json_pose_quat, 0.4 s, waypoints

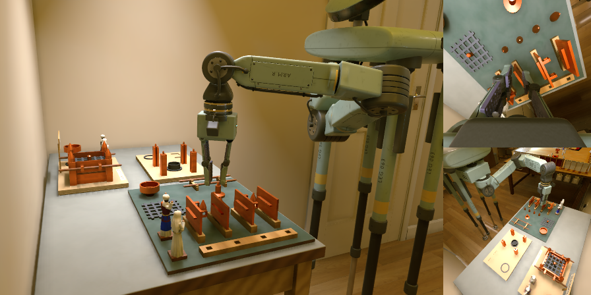R 688 146 119, 0 0 -100, -84 54 0, 20. Base. Camera 1008 834 383, -42 -87 -25, -90 43 3
{"arm": {"position": [0.688, 0.146, 0.119], "rotation": [0.001, 0.480, -0.877, 0.002], "gripper": 0.020}, "base": [0.000, 0.000, 0.000]}

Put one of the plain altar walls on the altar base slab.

{"arm": {"position": [0.696, 0.185, 0.107], "rotation": [0.002, 0.681, -0.733, 0.002]}}
